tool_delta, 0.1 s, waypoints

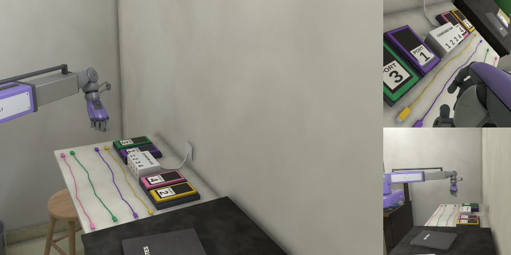R -361 669 1502, -11 98 16, 57 19 -80, 8, tips 17 29 104, 18 67 105, 6 36 87, -9 32 78, -18 32 70. Base. Camera 781, 1 39 92, 100 -3 0

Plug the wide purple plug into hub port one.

R490481543497495467501t500499500i500500499m500500499r500499499l500501501 B500500500
